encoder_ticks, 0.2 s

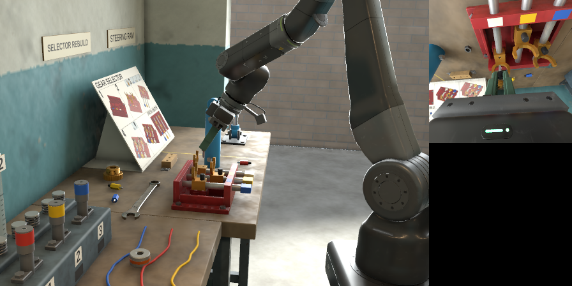R joints 41 29 89 27 40 -53, 471 -345 126, 50 -5 -86, 10 99 0, 11. Torso joints 398. Base. Camera 389 910 477, 4 -96 -27, -100 -5 3
2512,2377,3062,2358,2499,1449,11,398,0,0,2048

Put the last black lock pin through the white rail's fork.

2512,2390,3073,2369,2480,1434,0,398,0,0,2048
